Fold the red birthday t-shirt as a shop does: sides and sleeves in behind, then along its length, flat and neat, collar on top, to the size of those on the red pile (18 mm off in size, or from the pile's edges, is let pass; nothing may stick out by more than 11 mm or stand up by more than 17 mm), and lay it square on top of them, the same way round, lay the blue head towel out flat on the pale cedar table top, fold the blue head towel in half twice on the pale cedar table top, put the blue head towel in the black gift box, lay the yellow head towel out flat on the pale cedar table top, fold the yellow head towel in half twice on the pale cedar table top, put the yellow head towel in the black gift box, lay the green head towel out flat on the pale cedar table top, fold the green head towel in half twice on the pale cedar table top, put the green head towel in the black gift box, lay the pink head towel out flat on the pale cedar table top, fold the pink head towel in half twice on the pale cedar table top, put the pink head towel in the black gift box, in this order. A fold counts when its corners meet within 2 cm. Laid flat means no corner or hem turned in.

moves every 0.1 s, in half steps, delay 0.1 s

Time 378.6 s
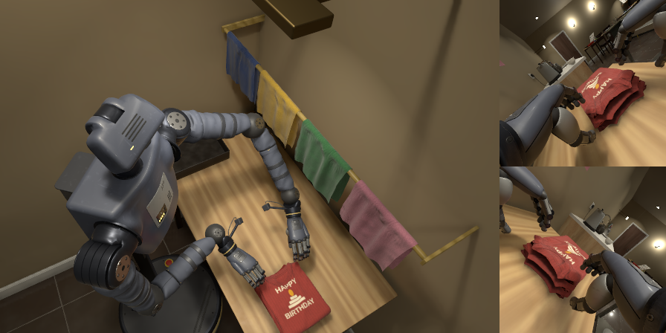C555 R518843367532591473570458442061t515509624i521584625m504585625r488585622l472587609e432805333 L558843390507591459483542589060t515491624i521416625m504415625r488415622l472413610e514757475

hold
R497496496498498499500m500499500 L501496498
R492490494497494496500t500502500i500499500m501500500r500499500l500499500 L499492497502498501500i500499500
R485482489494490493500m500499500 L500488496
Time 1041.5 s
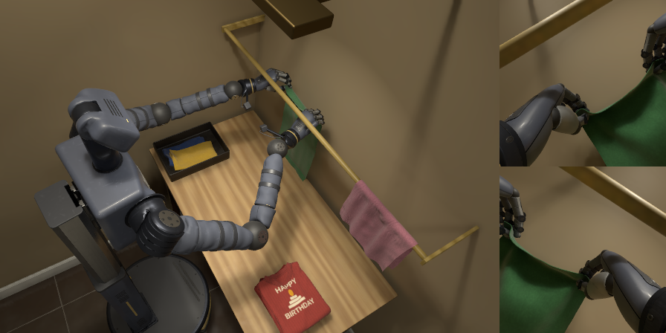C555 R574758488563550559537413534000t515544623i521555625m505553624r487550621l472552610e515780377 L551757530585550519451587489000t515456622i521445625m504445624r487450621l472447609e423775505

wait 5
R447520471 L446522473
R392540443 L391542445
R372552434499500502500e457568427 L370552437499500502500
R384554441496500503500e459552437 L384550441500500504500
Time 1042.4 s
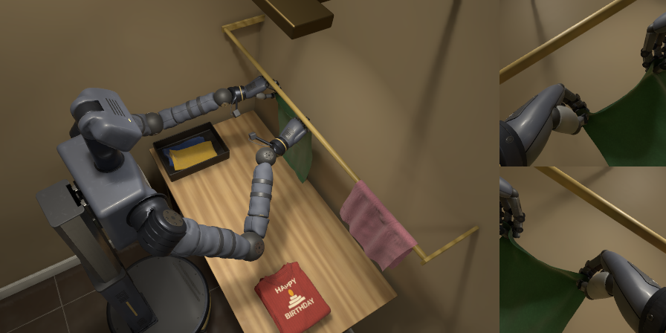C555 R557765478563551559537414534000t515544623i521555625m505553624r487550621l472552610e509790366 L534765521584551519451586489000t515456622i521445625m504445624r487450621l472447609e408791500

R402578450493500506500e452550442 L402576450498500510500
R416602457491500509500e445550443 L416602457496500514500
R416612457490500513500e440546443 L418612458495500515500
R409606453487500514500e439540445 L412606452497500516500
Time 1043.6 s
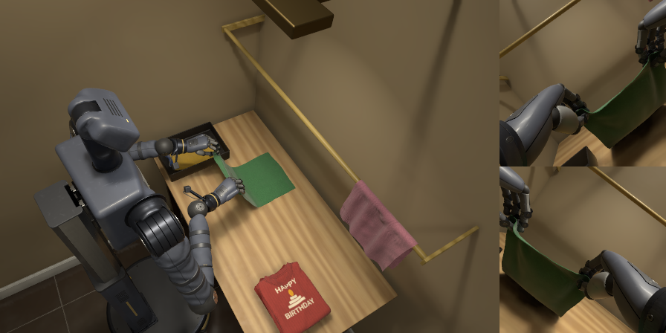C555 R496825447546578543557437553000t515544622i521556625m505553624r487550621l472552610e471810332 L474825489562578514424563483000t515456622i521445625m504445624r487450621l472447609e347805469

R418590458487500514500e446502468 L418590458496500518500
R421586461490500513500e451500473 L422586459497500516500
R425580463490500511500e457498478 L426580461497500516500
R430574465490500511500 L431574463498500514500
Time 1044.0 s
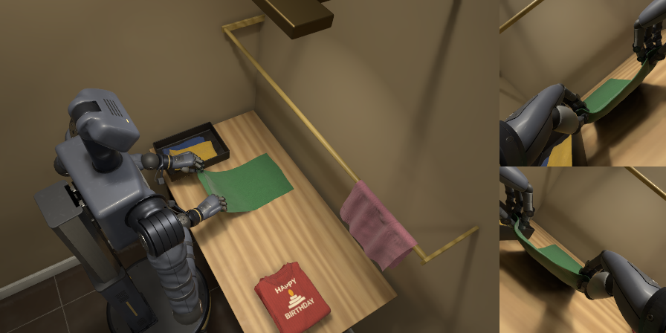C555 R479844437539585536562447558000t515544622i521556625m505553624r487550621l472552610e461810326 L456843480552585511417553481000t515456622i521445625m504445624r487450621l472447609e334800459

R439564469490500511500 L438566467499500513500
R445556472491500509500 L445558470497500512500
R452546475493500506500 L452546475498500510500
R461536480496500505500 L461534480499500506500
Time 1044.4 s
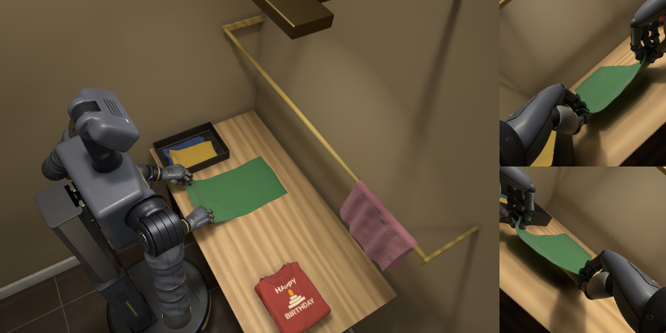C555 R467856431533589531565454560000t515545622i521556625m505553624r487550621l472552610e454809323 L444856474545589510413546480000t515456622i521445625m504445624r487450621l472447609e328796452

R475522486 L475522486498500504500
R490508493 L492510494499500502500
L498502499
R502500501
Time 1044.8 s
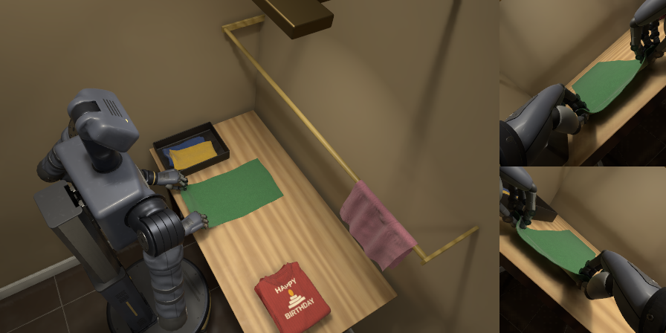C555 R463859429532590530566456561000t515545622i521556625m505553624r487550621l472552610e452809323 L441859472543590510413544480000t515456622i521445625m504445624r487450621l472447609e327795450

hold
hold
hold
hold
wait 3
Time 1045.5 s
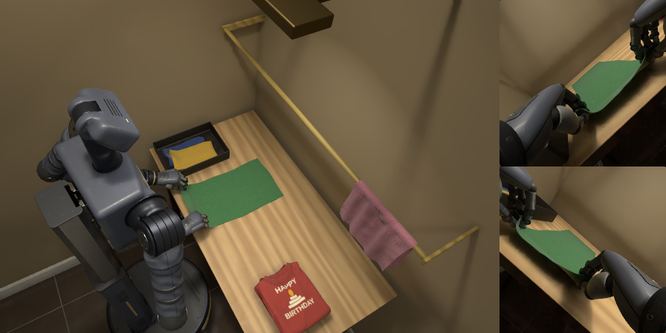C555 R463859429532590530566456561000t515545622i521556625m505553624r487550621l472552610e452809323 L441859472543590510412544480000t515456622i521445625m504445624r487450621l472447609e327795450

hold
R498500499 L500502500
R498502499 L498504499
R496506498 L497504496
R495506497 L495506496
R491508496 L493508497
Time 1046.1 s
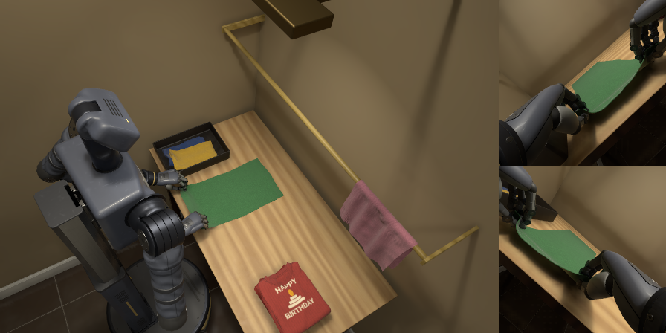C555 R463860429532590530566456561000t515545622i521556625m505553624r487550621l472552610e451809323 L440860471543590510412544480000t515456622i521445625m504445624r487450621l472447609e327795450

R491508496 L493510497
R493508497497500501500 L493508497
R493508497 L495506496
R495506496 L496506498
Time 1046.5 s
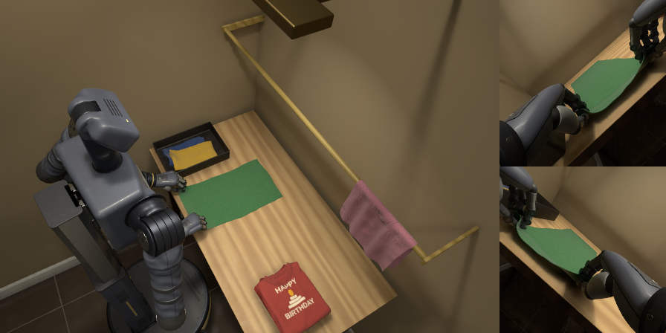C555 R461861428532590529566456561000t515545622i521556625m505553624r487550621l472552610e451809323 L439861471543590510412544480000t515456622i521445625m504445624r487450621l472447609e326795449

L496504498
R498500499
hold
hold
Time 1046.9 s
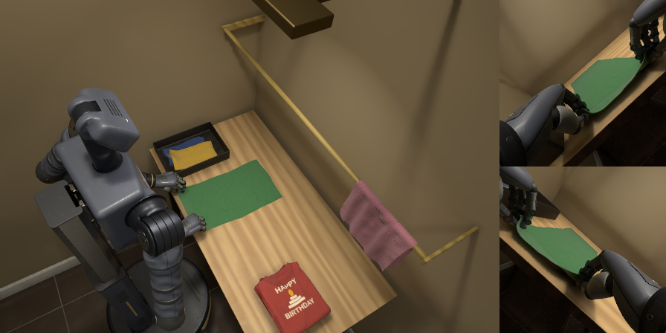C555 R460862428532590529566457561000t515545622i521556625m505553624r487550621l472552610e450809323 L438862470543590510412544480000t515456622i521445625m504445624r487450621l472447609e326794448

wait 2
R502500501 L502500501
R504500502t501511496 Lt502491497
R503498504t501507498i499493498m500499500r500502500l500501500 L504498500t501495499i499506498m500501500r500498500l500498500
R503498504t500497500i499499499m499503500r500507501l500505500 L506498501t501504501i500500499m500498501r500493501l500494500
R505498504t500490502i500503500m499506501r500509500l500508500 L506498501t500510502i500496500m500496501r500491501l500492500
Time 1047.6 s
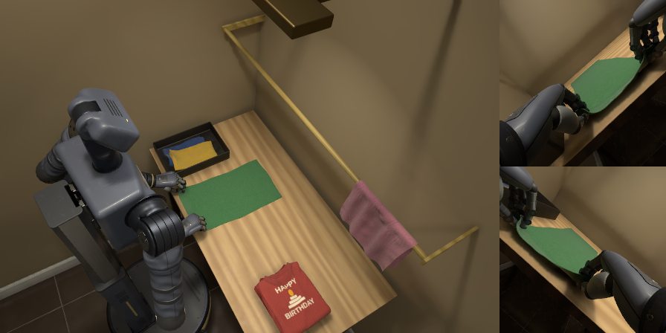C555 R461862428532590529566457561000t515544623i521556626m505553625r487551621l472553610e450809323 L439862470543590510412544480000t515456622i521444625m504444624r487449621l472446609e327795449

R505498503t500490502l500505500 L506498501t501512502i500495500m500495501r500491501l500493500
R504496502503500499500t500488502i500507500m500507501r500507500l500506499 L504496500t500511502i500493501m500494501r500493500l500493500
R502496501t500494500i500504500m500504500l500505500e511500501 L504496502t500506501r500495500
R502498501t500494500i500506500m500506500r500506500l500508500e510500502 L502496501499500502500t500505500i500495500m500495500r500495500l500495500
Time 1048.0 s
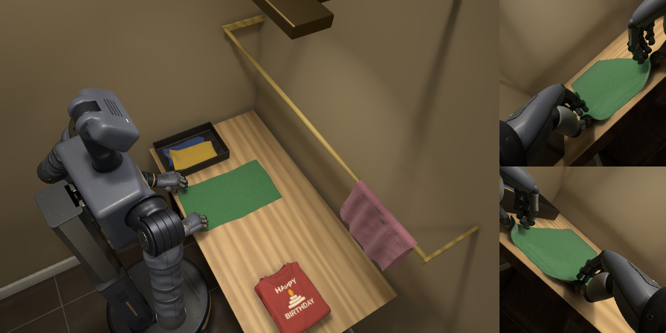C555 R462861429532590530566456561010t515534625i521560625m504560625r487560621l472559609e451809323 L440861471543590510412544480013t515467624i521439625m504439625r487439622l472438609e327795449

R502498501t500498500i500502500m500503500r500503500l500505500 Li500497500
R500498500t500495500i500505500m500505500r500506500l500507500 L498496499t500505500i500495500m500495500r500495500l500495500
R498496499t500497500i500503500r500503500l500504500
R495496496t500494500i500506500m500506500r500506500l500506500 L495498497t500505500i500495500m500495500r500495500l500494500
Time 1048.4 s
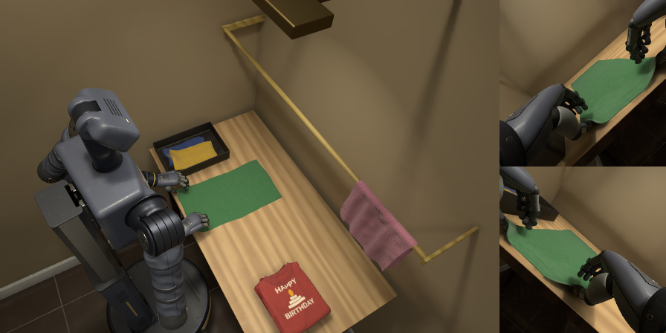C555 R462861429532590530566456561021t515529625i521565625m504565625r487565622l472567609e452809323 L440861471542590509412543480023t515472624i521434626m504434625r487434622l472432609e327795449

R495498496t500497500i500503500m500503500r500503500l500502500 L494498499i500497500m500497500l500497500
R494498495t500494500i500506500m500505500r500506500l500506500 L494496499t500505500i500495500m500495500r500495500l500495500
R494496495t500497500i500503500m500502500r500503500l500503500 L492496498i500497500
R489496490t500496500i500504500m500504500r500504500l500504500 L484498497t500503500i500497500m500497500r500497500l500496500
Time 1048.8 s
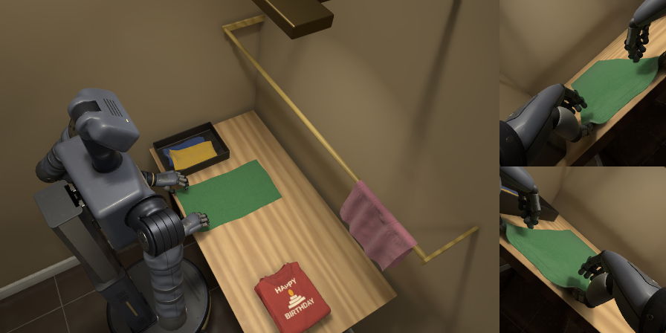C555 R461860428532590530566456561034t515523624i521572625m504571625r487572622l472574609e451809322 L439860470542590509412543480035t515478624i521428626m504428625r487428622l472426609e326794449

R484496486 L478496494t500502500r500498500
R483496483 L478494494
R484494486 L480494495
R491488491 L490488498
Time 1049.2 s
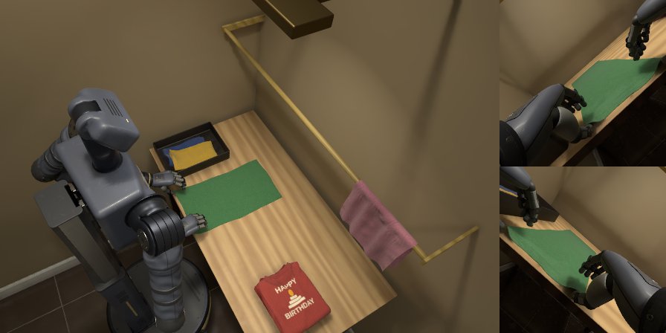C555 R458859425532590530566456561039t515520624i521574625m504574625r487575622l472577609e450808320 L434859469542590509412543480039t515480624i521426626m504426626r487425622l472423609e322791448

R497482496 L496482500
R500478500 L499478502
R500476500 L500478500
R500480500 L501480498
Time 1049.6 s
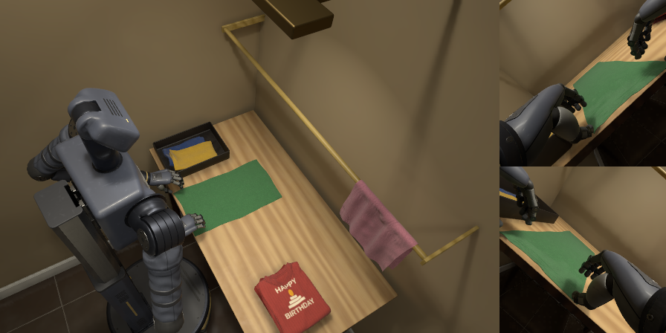C555 R457855425532590530566456561039t515520624i521574625m504574625r487575622l472577609e449807319 L433855469542590509412543480039t515480624i521426626m504426626r487425622l472423609e321789448

R500486500 L500486500
L500492500
R500498500
hold
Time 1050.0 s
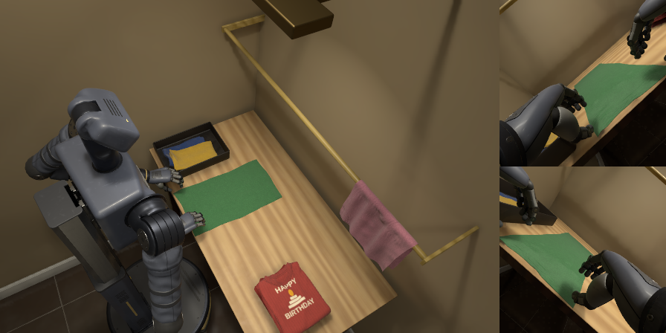C555 R457853425532590530566456561039t515520624i521574625m504575625r487575622l472577609e449807318 L433853469542590509412543480039t515480624i521426626m504426626r487425622l472423609e320788448

hold
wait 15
R501504498499500502500t500499500 L501504498i500499500m500499500
R502508496i500501500m500501500l500501500 L499510497501500503500t500502500i500498500r500499500l500499500
R503516495496500503500 L500514496500500504500
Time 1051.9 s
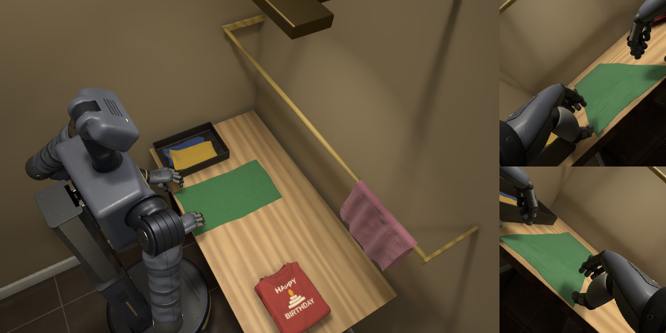C555 R457854424532590530566456561040t515519624i521575625m504575625r487575622l472577609e449807318 L433854469542590510412543480040t515481624i521425626m504425626r487425622l472423609e320788448

R503520495496500503500t500498500i500501500m500501500r500501500l500502500 L501520494500498504500t500502500i500498500m500498500r500498500l500498500
R503526495496500505500i500501500 L501526494499498506500
R503530495496502505500i500501500m500501500r500502500 L499530493498498508500t500502500i500498500m500498500r500498500l500498500
R502532496496502505500 L500530496
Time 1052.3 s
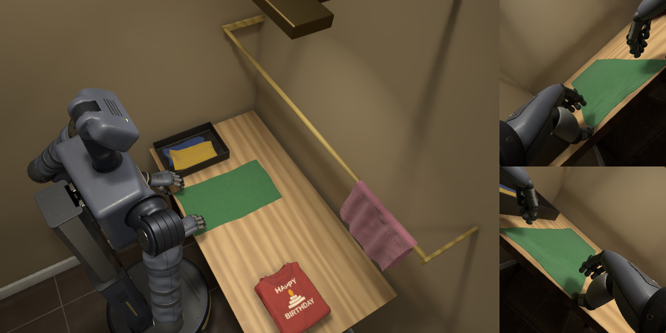C555 R457859423529592527568460562043t514518624i521576625m504576625r487576622l472578609e449807318 L433859468537592509410538479044t515483624i521423626m503423626r487423622l472421609e322791446

R500530500496502503500 L501530498498500504500
R500528500e507506510 L500528500498500504500
R500524500 L500526500
R500518500 L500518500
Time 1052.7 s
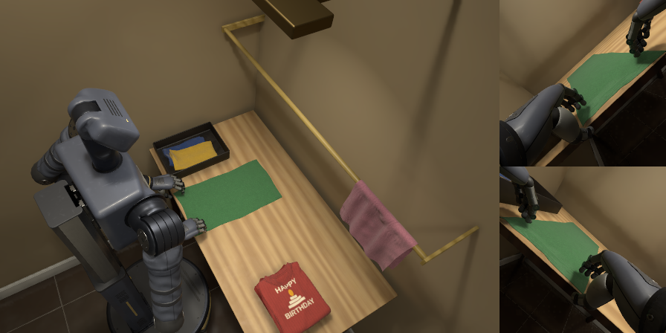C555 R457865423528593525569462562044t514518624i521576625m504576625r487577622l472579609e449808320 L433865467535593509409536478046t514484624i521422626m503423626r487422622l472420609e324792446

R500512500 L500512500
hold
hold
hold
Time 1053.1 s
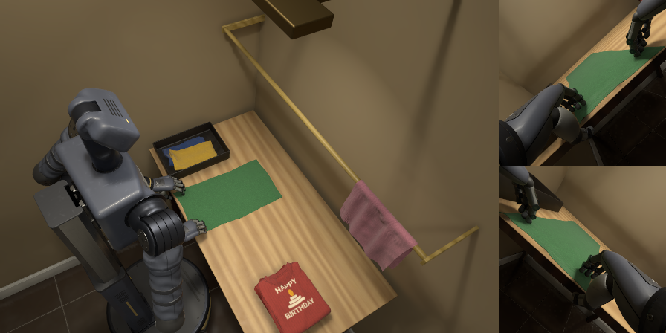C555 R457867423528593525569462562044t514518624i521576625m504576625r487577622l472579609e450808321 L433867467535593509410536478046t514484624i521422626m503423626r487422622l472420609e325794445

R500502500 L500502500
hold
R500502500 L500504500
R500504500 L500504500
Rm501500500 L500506500
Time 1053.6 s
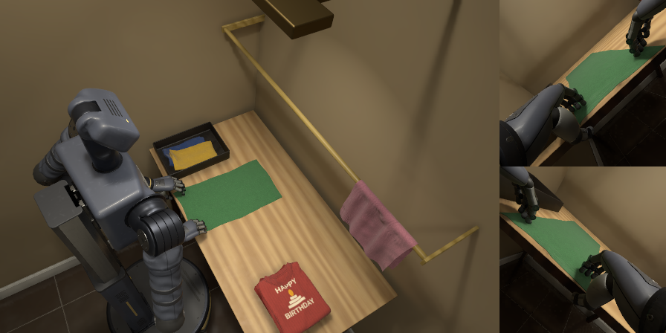C555 R457867423528592525569462562044t514518624i521576625m504577625r487577622l472579609e450808321 L433867467536593509410537478046t514484624i521422626m503423625r487422622l472420609e325794445

Lm501500500
hold
Lm501500500
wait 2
R498504499m500499500r501499500 L499502497t501497500i500502500r500505500l501506500
R496502498502500501500t501502500i500498500m500497500r501497500l501498500 L497502496500500500500t501492499i500505499m500502500
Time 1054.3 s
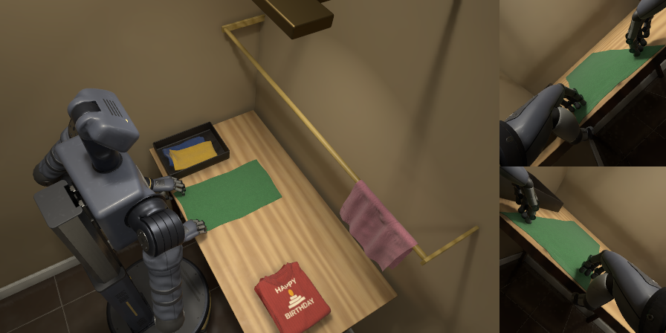C555 R457867423529592525569462562044t514518624i521576625m504577625r487577622l472579609e450808321 L433867467536593509410537478047t514484624i521422626m504422625r487422622l472420609e326794445

R495502497503500499500t501505500i500497500m500499500r500494500l501495500 L497502496499500497500t501499500i500501500m500500501l500504500
R495502497504500497500t500503500i500497500m500497500r500497500l500497500 L495502497500500496500t500495499i500504499m500502500r500503500l500502500
R494502499504500495500t500503500m500499500r500496500l500496500 L493502497502500496500t500500501i500503500m500503500r500501500l500499500
R494502499505500494500t500507498i500495499m500497499r500497500l500496500 L494500495502500496500t500497501i500505500m500505500r500502500l500502500
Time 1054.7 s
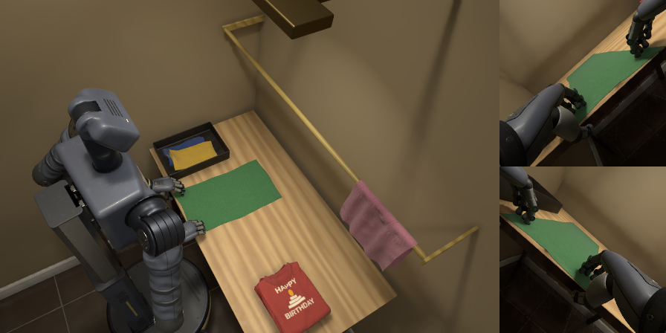C555 R457867423530591528568459561039t515521624i521574625m504576625r488572622l472575609e449808321 L433867467538592509411539478040t515479624i521425625m504422625r487428622l473426609e325793444

R493502497505500494500t500503500i500496500m500495500r500498500l500498500 L495500496501500494500m500505500
R493502497506500492500t500503500i500496500r500498500l500498500 L495502496502500490500t500496500i500504500m500505500r500503500l500504500
R495502497508500493500t500500501i500497500m500496500 L495502497502500490500i500503500m500505500l500502500
R495502497508500493500t500502500i500496500m500495500r500497500l500497500 L493502497503500488500t500496500i500505500m500505500r500503500l500503500
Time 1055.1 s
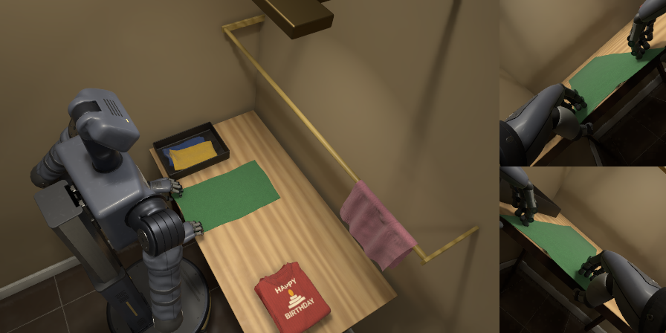C555 R455867422535588532566452559031t515525624i521570625m504573625r488569622l472572609e448808321 L432867466543589511413545479033t515476625i521429625m504427625r487430622l473428609e325793442

R495504497509500491500t500502500m500495500r500498500 L493504497503500488500m500505500
R495504497510500489500i500499500m500499500r500496500l500496500 L495504496504500486500t500498500i500501500m500501500r500504500l500504500
R495504497510500489500t500507499i500496499m500498499r500496500l500496500 L495504496503500484500t500492498i500504499m500503499r500505500l500505500
R495502497510500489500t499500500i500499500 L493502497503500484500t499497500i500504500m500506500r500503500l500503500
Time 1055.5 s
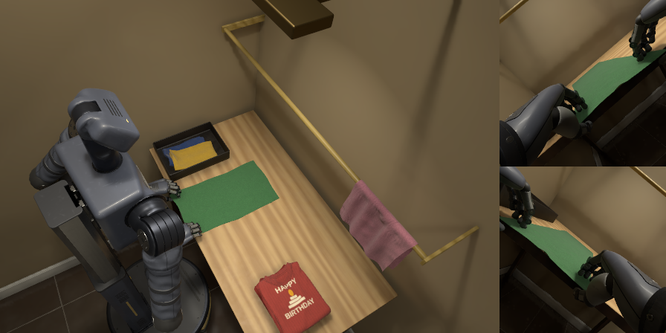C555 R454868422542582538561443555026t515528624i521568625m504570625r488565622l472567609e448809322 L431868465553584513419555480025t516472624i521432625m504430626r487435622l472433609e325793439

R495500497510500489500t500504499i500496499m500498499r500498500l500498500 L495502497502500486500
R495500497506498492500t500499500i500498500m500498500r500501500l500501500 L496502498502500490500t500502500i499500500m500501500r500501500l500501500
Rm500496500 Lt501493498i500504499m500503499r500504500l500504500
R500500500501500498500t500499501 Lt501486496i500507498m500504498
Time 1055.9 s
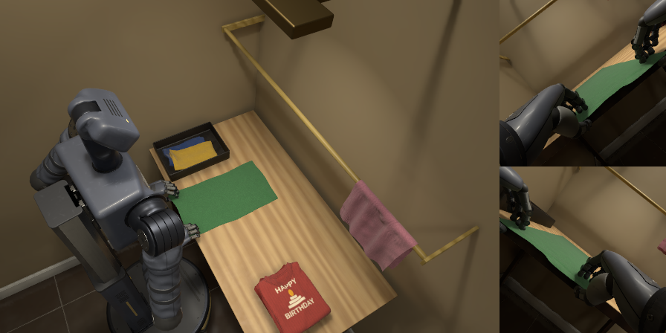C555 R454867421547578543557437552021t515530624i521565625m504567625r488564622l472567609e448809323 L430868465559579515423561481020t515469624i521435625m504433626r487437622l472435609e325793438

Rt500503500i500499500m500501500r500497500l500497500 L501500498t501485496i500509498m500505498
Rt501511498i499495499m500499500 L498502499500500500500
Rt502517495i499491498m500497499r500496500l500496500 L498502499t500499500i500503499m500502500r500501500l500501500
Rt501513496 Lt500504502i500501500m500500501
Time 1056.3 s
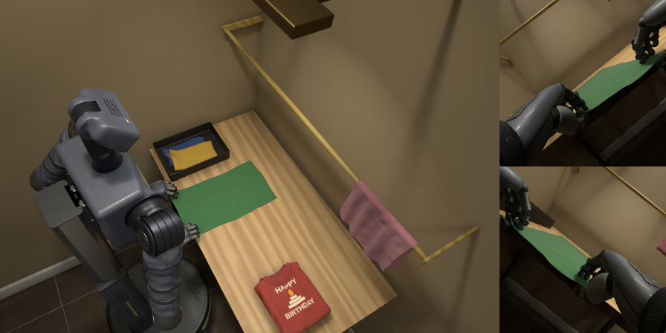C555 R454867422547577543557436552010t516539622i521562625m504565625r488562622l472564609e448809323 L430867465560579515424562481004t516457621i521439625m504437624r487440622l472438609e325793438

Rt500505499i500494499r500498500l500498500 Lr500501500l500501500
Rt499496502i500498500m500500501r500498500l500498500 Lt499504501r500501500l500501500
Lt499503501m500501500r500502500l500502500
Rt499495502r500498500l500498500 Lt499503501
Rm500499500r500498500 Lt500503501
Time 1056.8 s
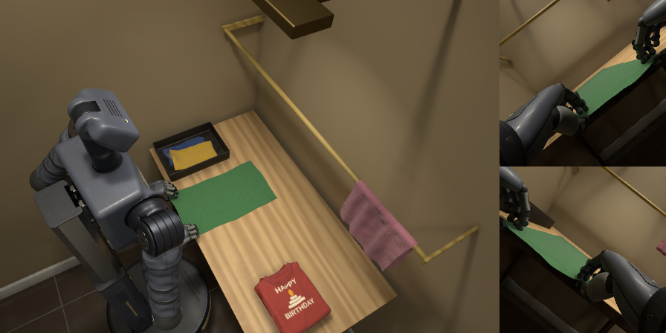C555 R454867422547577543557436552007t516540622i521560625m504563625r488559622l472561609e448809323 L430867465560579515424562481009t515462623i521439625m504437625r487441622l472440609e325793437

Rt500497501i500499500l500498500 Li500500501
hold
R500502500t500497500i501500500r500501500l500501500 L500500500t500502500r500499500l500498500
R500500500t500498501 L500498500t500501501i500503500m500504501
R497496501t500505499i500498500m500499500r500499500l501500500 L501496498t500496499i500504499m500501500r500502500l500501500
R497494501t501512496i499494498m500498499 L501494498t501488497i499507498m500502499
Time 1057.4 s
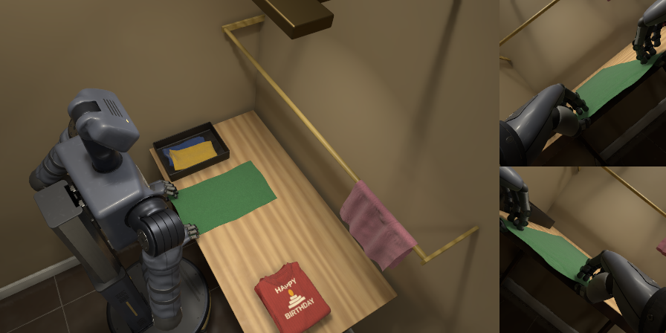C555 R453867422547577543557436552010t515536624i521560625m504562625r488559622l472560609e447809323 L430867464559579515423561481010t515465624i521440626m504439626r487441622l472439609e325793437

R497494501t501516495i499492498m500496499 L499494497t502482494i499510497m500504498r500504499l500504500
R496494498i500494498r500499500l500499500 L496494498
R496494498 L496494498t501490496
R498494499t501508497i500493498m500498500r500498500l500499500 Li500508497m500502499r500501500
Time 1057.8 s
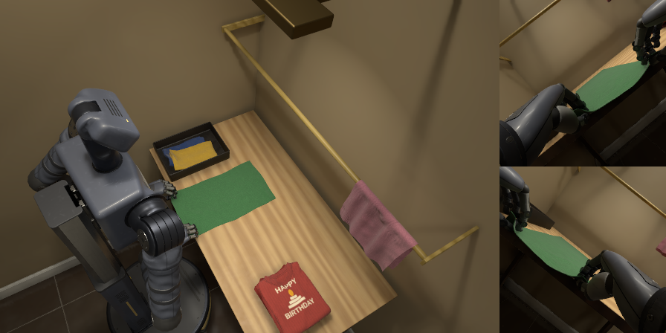C555 R453865421547577543557437552000t516544622i521558625m504559624r488557622l473559609e447809322 L429865464559579515423561481000t515456622i521443625m504442624r487445621l472443609e324792437

Rt501508497l500499500 L500498500l500501500
Rm500497499l500499500 Lt501491497
Rt501509496i499492497r500499500l500498500 Lr500501500
hold
Li499509497m500502500
hold
Lt501491496l500501500
Li500510497r500501500
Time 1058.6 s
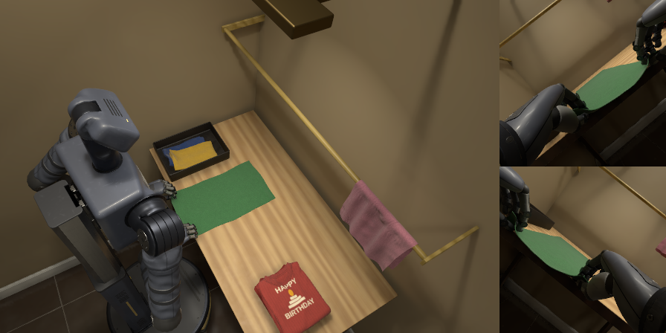C555 R453865421547577543557437552000t516544622i521557625m504558624r488555622l473556609e447809322 L429865464559579515423561481000t515455622i521443625m504444624r487447621l472445609e324792437

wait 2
R502494501499500502500 L504492502499500502500t501490496
R507486503497500505500 L509486504498500504500
R513478506495500506500 L515478507499500506500
R519472511492502507500 L520470509498500510500
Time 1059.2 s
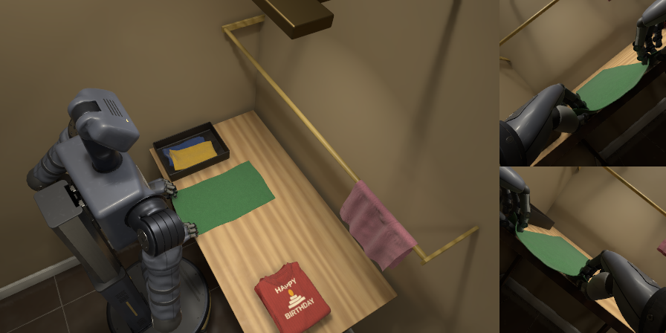C555 R453863422545579541559439553000t516544622i521557625m504558624r488555622l473556609e447808321 L430863464558580514422560481000t515455622i522443626m504444624r487447621l472445609e324791437

R525464514490502511500 L526462514497500512500
R528460515490500513500 L530458516497500512500
R528458515490500511500 L532458517497500512500
R530458516490500511500 L534458516497500512500
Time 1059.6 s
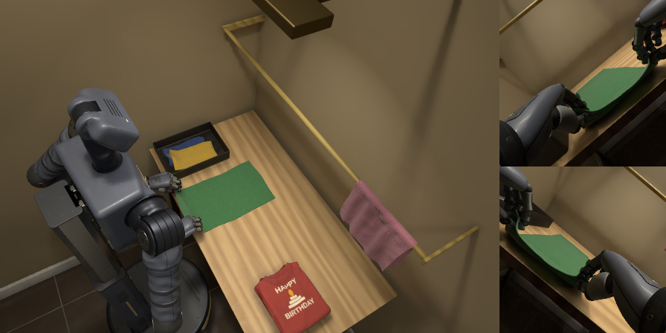C555 R459856425539585535564448557000t516544622i521557625m504558624r488555622l473556609e448807319 L436855467551585512417552480000t515455622i522443626m504444624r487447621l472445609e323791441

R532458517491500509500 L534456516497500512500
R534458518492500507500 L534456516497502512500
R536458517492500507500 L534458518498502510500
R535458519494498508500e526506514 L535460519498500510500
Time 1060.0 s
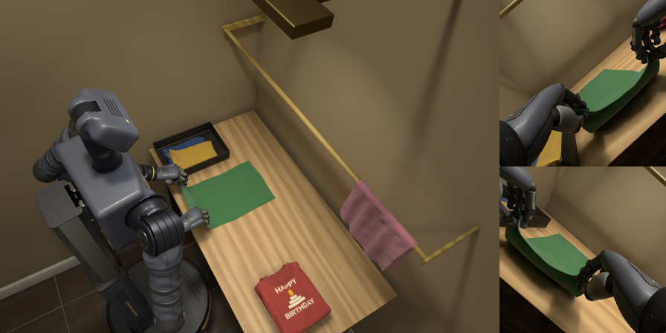C555 R465847428533590530567456560000t516544622i521557625m504558624r488555622l473556609e450808320 L443846471543590510413544479000t515455622i522443626m504444624r487447621l472445609e325793448

R537460520494498508500e530508521 L535460519498500510500l500501500
R539462520492500507500 L538460518498502510500
R539462520492500507500 L537462520499502511500
R537464520494498508500 L539464520498502510500
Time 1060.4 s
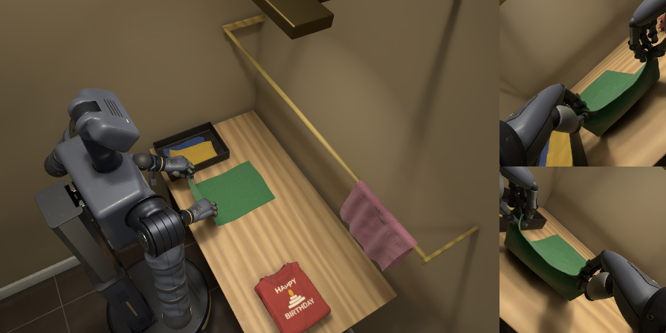C555 R473839432527593525569463562000t516544622i521557625m504558624r488555622l473556609e455809324 L451838475536593508410537479000t515455622i522443626m504444624r487447621l472446609e330797458

R539466520494498508500 L539468520495500511500
R541468521493500510500 L541468521497500512500
R543468522493500510500 L544468520497500512500
R544468523493500510500e542506546 L544468523495500511500
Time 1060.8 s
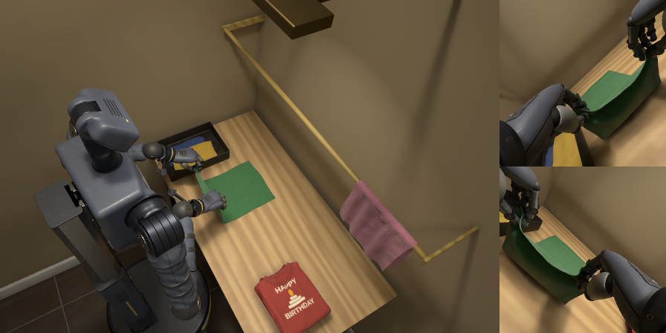C555 R481831437520596520571471565000t516544622i521557625m504558624r488555622l473556609e461811331 L459831479529596506407529479000t515455622i522443626m504444624r487447621l472446609e341802467

R546470524493500510500 L546470524495500511500
R548472525493500510500 L546472524494502513500
R548478525493500510500 L546478524494502513500m500502499
R546484524493500510500 L546484524495500511500
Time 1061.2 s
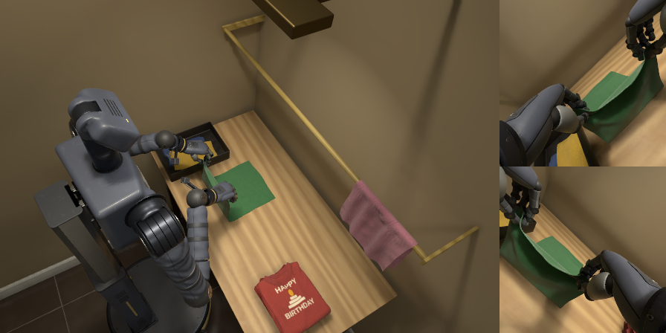C555 R491825442513598515572480566000t516544622i521558625m504558624r488555622l473556609e470812341 L468825484520598502404520478000t515455622i522443626m504444624r487447621l472446609e357806477

R544494523494500513500 L546494524495500511500
R546502524494500513500 L546502524495500511500
R546510524494500513500 L546510524494500513500
R548518525495500511500 L548516525494500513500
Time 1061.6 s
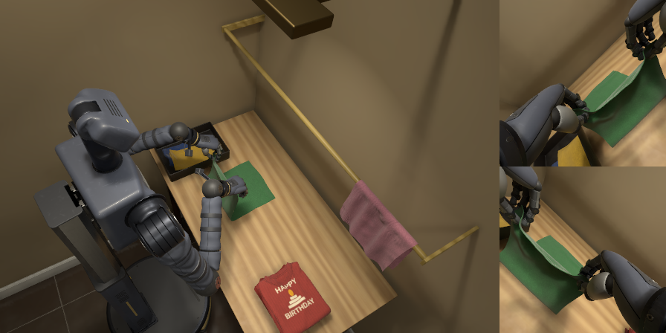C555 R500825447504599511574490567000t516545622i521558625m504558624r488555622l473556609e476812350 L478825489511599498403511477000t515455622i522443626m504444624r487447621l472446609e372807484

R548524525495502511500 L548522525495500511500
R546526524494502513500 L546526524495498511500
R544528523494500513500 L544530523494498513500
R543530522493500510500 L543530522492500512500
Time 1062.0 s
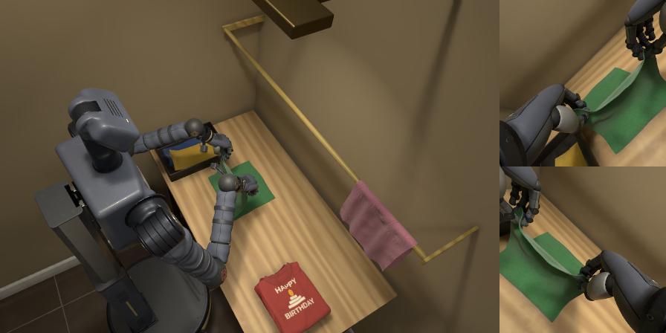C555 R511831452494600505574501567000t516545622i521558625m504558624r488555622l473556609e483809358 L489831495501600493403499476000t515455622i522443626m504444624r487447621l472446609e388805487

R541530521493502510500 L541530521493500510500
R541530521494502513500e526486530 L542530519495498511500
R540532519494502513500 L539532520496498514500
R540534519492502512500 L539534520496498514500
